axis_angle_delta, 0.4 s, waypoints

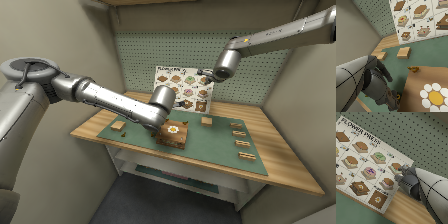R 731 -210 187, 22 5 -98, 94 -26 20, 37, tips 31 105 101, 28 155 104, 5 162 115, -19 156 106. L 577 70 81, 4 2 -100, -85 -53 -5, 12, tips 16 -31 123, 18 -71 124, 7 -47 80, -11 -44 71. Base. Head 1 34. Camera 141 1 455, 83 1 -56, 1 -100 0

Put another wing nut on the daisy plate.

right position: 0.0 0.0 0.0; gripper: 3.7; thumb: 0.0 0.0 0.0; index: 0.0 0.0 0.0; middle: 0.0 0.3 -0.5; ring: 0.0 0.0 0.0
left position: -1.6 13.9 -3.5; rotation: -0.06 0.06 1.00 25.5; gripper: 1.1; thumb: 0.0 0.0 0.0; index: 0.0 0.0 0.0; middle: 0.0 0.0 0.0; ring: 0.0 0.0 0.0
base: 0.0 0.0 0.0
